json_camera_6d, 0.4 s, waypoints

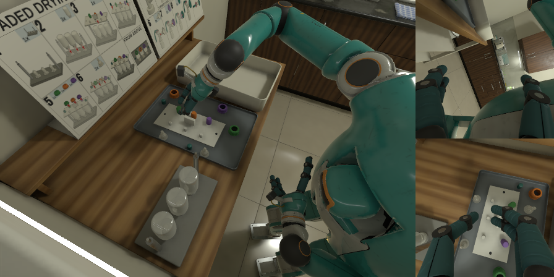R -80 -103 651, -56 41 72, 13 -82 56, 21, tips 0 -19 146, 12 19 147, -12 18 146. L 267 107 650, 23 -72 66, 43 -53 -73, 126, tips 0 75 145, 12 -74 147, -12 -74 147. Base. Camera 630, 4 -57 -82
{"right": {"position": [-0.080, -0.103, 0.651], "rotation": [-0.818, -0.407, -0.408, 0.126, -0.817, 0.562], "gripper": 0.021, "thumb": [0.000, -0.019, 0.146], "index": [0.012, 0.019, 0.147], "middle": [-0.012, 0.018, 0.146]}, "left": {"position": [0.267, 0.107, 0.650], "rotation": [-0.873, -0.449, -0.193, 0.433, -0.529, -0.729], "gripper": 0.126, "thumb": [0.000, 0.075, 0.145], "index": [0.012, -0.074, 0.147], "middle": [-0.012, -0.074, 0.147]}, "base": [0.000, 0.000, 0.000]}

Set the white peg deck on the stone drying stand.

{"right": {"position": [-0.062, -0.102, 0.720], "rotation": [-0.748, -0.599, -0.284, 0.395, -0.747, 0.535], "gripper": 0.021, "thumb": [0.000, -0.019, 0.145], "index": [0.012, 0.018, 0.146], "middle": [-0.012, 0.018, 0.146]}, "left": {"position": [0.267, 0.107, 0.650], "rotation": [-0.873, -0.449, -0.192, 0.433, -0.529, -0.730], "gripper": 0.126, "thumb": [0.000, 0.075, 0.145], "index": [0.012, -0.074, 0.147], "middle": [-0.012, -0.074, 0.147]}, "base": [0.000, 0.000, 0.000]}
